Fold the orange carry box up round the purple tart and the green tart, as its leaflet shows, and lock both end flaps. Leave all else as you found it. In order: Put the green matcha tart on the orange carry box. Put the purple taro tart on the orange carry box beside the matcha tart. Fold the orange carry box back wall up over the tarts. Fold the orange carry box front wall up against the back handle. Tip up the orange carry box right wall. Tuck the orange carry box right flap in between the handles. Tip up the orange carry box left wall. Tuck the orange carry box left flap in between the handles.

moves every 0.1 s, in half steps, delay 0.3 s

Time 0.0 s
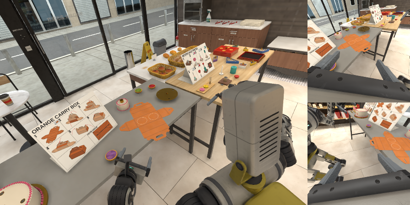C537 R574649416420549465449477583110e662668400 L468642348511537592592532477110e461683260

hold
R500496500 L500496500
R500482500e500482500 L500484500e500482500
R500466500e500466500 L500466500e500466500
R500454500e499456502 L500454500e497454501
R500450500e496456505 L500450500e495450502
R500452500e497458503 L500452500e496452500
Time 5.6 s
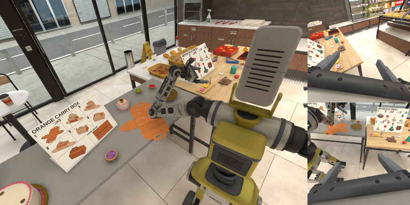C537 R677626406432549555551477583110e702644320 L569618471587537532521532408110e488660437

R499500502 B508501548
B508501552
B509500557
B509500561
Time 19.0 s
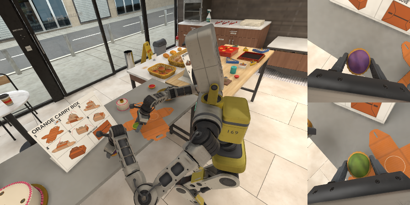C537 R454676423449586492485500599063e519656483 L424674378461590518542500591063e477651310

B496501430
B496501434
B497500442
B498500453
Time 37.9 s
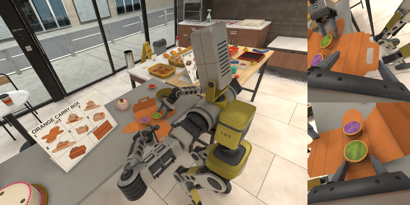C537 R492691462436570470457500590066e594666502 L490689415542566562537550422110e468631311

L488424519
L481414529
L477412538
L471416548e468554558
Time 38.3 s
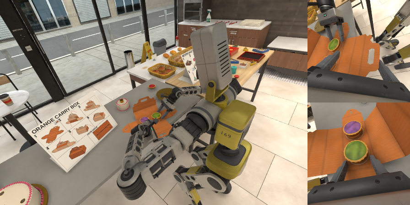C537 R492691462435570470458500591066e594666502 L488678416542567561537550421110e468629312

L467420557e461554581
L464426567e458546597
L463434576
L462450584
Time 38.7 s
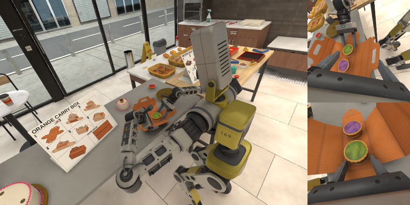C537 R492691462435570470458500591066e594666502 L482659425542567562537550421110e464637319

L460468587
L461486586
L464500585
L467514577504500502500
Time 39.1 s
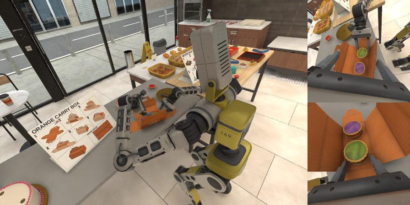C537 R492691462435570470458500591066e594666502 L474646442542567561536550421110e455644342

L468528569
L472544560494498498500
L477552549487498494500
L488534528489498495500
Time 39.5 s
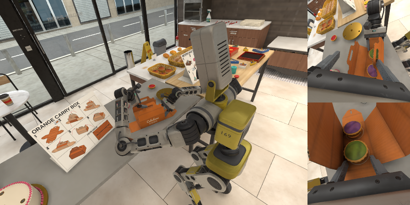C537 R492691462435570470458500591066e594666502 L466647459542566562536550421110e452645361

hold
L500502500
hold
hold
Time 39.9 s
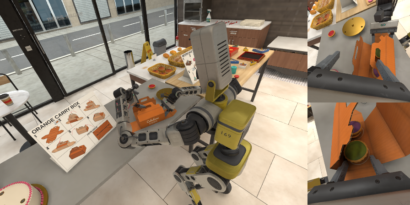C537 R492691462435570470458500591066e594666502 L462655467544569557538543418110e454646372

hold
L492524514485500494500
L489546521467500486500
L502550496458500482500
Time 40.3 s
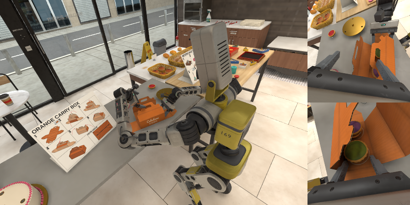C537 R492691462435570470458500591066e594666502 L462655467544569558538544419110e454646371

L517542460454500480500
L527528438454500480500
L530518435458500482500
L530510430474500489500
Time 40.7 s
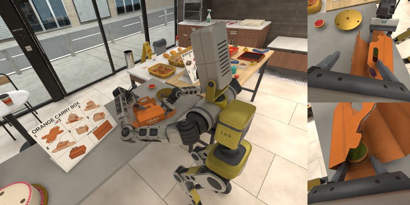C537 R492691462435570470457500591066e594666502 L462663467552575540542518411110e455644380

L528508434493500497500
L520506454507500503500
L507504483513500506500
L492496514511502505500
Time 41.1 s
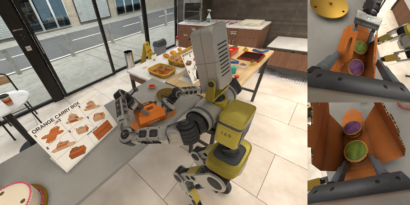C537 R492691462435570470457500590066e594666502 L469667452561576521542491410110e454645376

L483490534507502503460
L487494529504500502490
L494498515502500501490
L499504502500500500490
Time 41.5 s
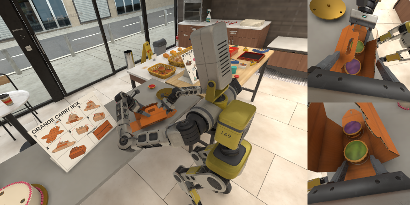C537 R492691462435570470457500590066e594666502 L470666451559577526542499409110e453647369

L502510496500500500490
L502518494500500500490
L503524493500500500490
L503532493500500500490
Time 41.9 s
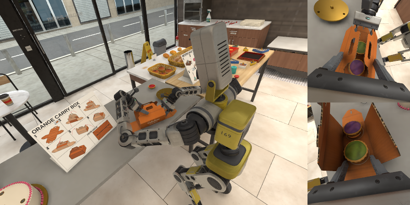C537 R492691462435570470457500590066e594666502 L468666453558577527542500409090e454646372

L502536494500500500490
L501532498499500502490
L500524500499500502490
L500516500498500499490
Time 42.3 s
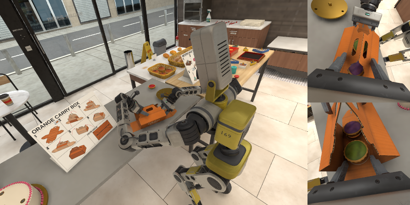C537 R492691462435570470457500590066e594666502 L469671452558576528542500409072e454648370

L501512498498500499490
L501508498500500500490
L500506500500500500490
L500504500500500500490
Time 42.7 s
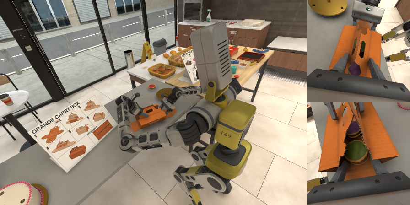C537 R492691462435570470457500590066e594666502 L469674452558576527542500409054e454650369

L500504500499500502490
L500504500499500502490
L499504502498500499490
L499504502498500499490
